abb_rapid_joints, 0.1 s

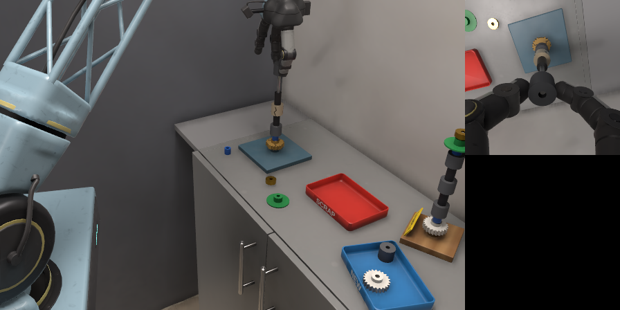R joints -45 43 4 66 -3 70 -42, 621 603 1070, 1 1 -100, -1 100 1, 25, tips 0 -26 176, 30 107 170, 0 23 178, -30 107 170. Torso joints 479. Camera 276 -498 1514, 17 83 -53, 98 -20 1
MoveAbsJ [-45.0,42.7,3.7,66.4,-2.6,70.3,-41.8], vmax, fine, tool0;
g_MoveTo 24.9;
Set_thumb [0.0,-25.5,175.7];
Set_index [30.3,107.3,170.0];
Set_middle [0.0,22.7,178.0];
Set_ring [-30.3,107.2,169.8];
Set_torso [478.9];

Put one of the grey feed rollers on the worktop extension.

MoveAbsJ [-44.9,41.5,4.1,64.4,-2.7,73.7,-42.1], vmax, fine, tool0;
g_MoveTo 10.5;
Set_thumb [0.0,-19.6,174.0];
Set_index [30.3,100.2,174.5];
Set_middle [0.0,12.0,174.6];
Set_ring [-30.3,99.1,174.9];
